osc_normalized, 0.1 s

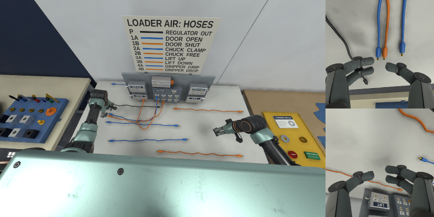R 370 -340 126, 23 12 -97, -48 88 0, 22, tips 0 -20 129, 12 19 130, -12 19 130. L 489 441 58, 6 24 -97, -97 23 0, 22, tips 0 20 130, 12 -19 130, -12 -19 131. Base. Camera 120 3 787, 50 3 -87, 6 -100 0

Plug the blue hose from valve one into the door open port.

[-0.002, 0.000, 0.001, 0.000, 0.000, 0.000, 0.65, 0.000, 0.000, 0.000, 0.000, 0.000, 0.000, 0.000, 0.000, 0.000, 0.018, -0.007, -0.023, 0.000, 0.000, 0.000, 0.65, 0.000, 0.000, 0.000, 0.000, 0.000, 0.000, 0.000, 0.000, 0.000, 0.000, 0.000, 0.000]
